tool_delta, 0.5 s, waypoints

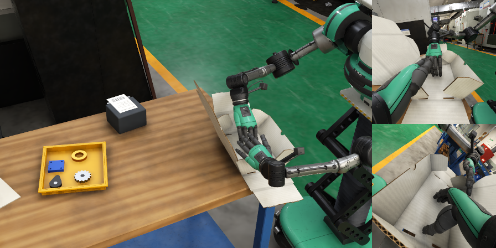R 251 1106 1479, -1 100 -1, 31 0 -95, 81, tips 15 0 125, 21 98 125, 4 94 125, -12 99 122, -28 99 105. L 293 1074 1324, 25 77 58, 57 37 -74, 30, tips 56 -104 74, 27 -144 97, 4 -154 102, -18 -145 97, -40 -123 86. Base. Camera 1973, 1 57 82, 100 -2 0

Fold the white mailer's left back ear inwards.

R501497512500502500506t500497500i500499500m500504501r500500500l500501501 L501515529500484512499m500501501r500500500l498498495
